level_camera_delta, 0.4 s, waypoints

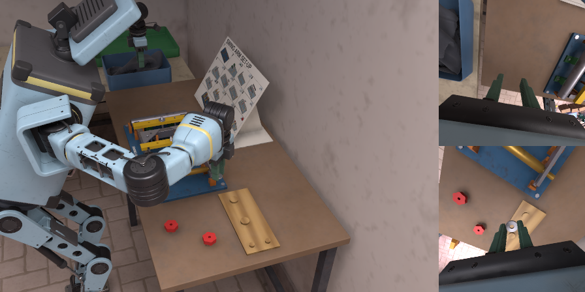R 13 896 1067, 1 100 -1, 47 0 88, 23. L -310 855 1726, -1 100 0, 33 0 -94, 36. Base. Camera 1036, 1 60 80, 100 -2 0

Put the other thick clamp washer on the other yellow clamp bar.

R417503624500454501477 L500500500 B500500500
